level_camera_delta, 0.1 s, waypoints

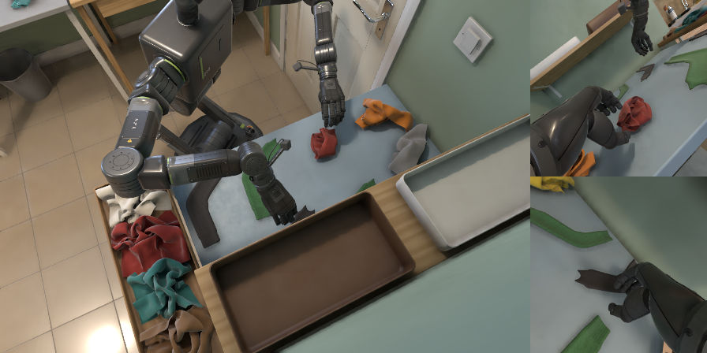R 25 936 301, 0 100 0, 66 0 -75, 30, tips 15 24 124, 21 70 125, 4 69 125, -12 70 122, -27 72 109. L 185 982 636, 5 83 -56, -6 56 83, 46, tips 15 -17 124, 21 -77 125, 4 -77 125, -13 -78 122, -27 -80 109. Base. Camera 1043, -3 92 40, 100 3 0

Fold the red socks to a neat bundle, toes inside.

R500500500500500500501t500500500i500500500m500500500r500500500l500500500 L502522482498501500499t500500500i500500500m500501499r500500500l500500500
